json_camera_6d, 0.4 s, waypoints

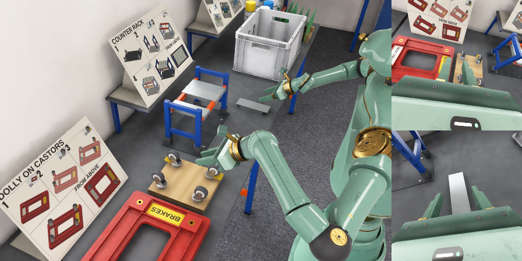R 330 -169 1733, -73 20 65, 45 -57 68, 69. L 21 83 1091, -75 22 62, 42 -57 71, 26. Base. Camera 1074, 1 -76 -64
{"right": {"position": [0.330, -0.169, 1.733], "rotation": [-0.509, -0.794, -0.331, 0.453, -0.575, 0.682], "gripper": 0.069}, "left": {"position": [0.021, 0.083, 1.091], "rotation": [-0.511, -0.791, -0.338, 0.416, -0.571, 0.707], "gripper": 0.026}, "base": [0.000, 0.000, 0.000]}

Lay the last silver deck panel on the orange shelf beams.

{"right": {"position": [0.301, -0.129, 1.781], "rotation": [-0.499, -0.798, -0.338, 0.453, -0.573, 0.683], "gripper": 0.069}, "left": {"position": [0.021, 0.083, 1.091], "rotation": [-0.511, -0.791, -0.338, 0.416, -0.571, 0.708], "gripper": 0.026}, "base": [0.000, 0.000, 0.000]}
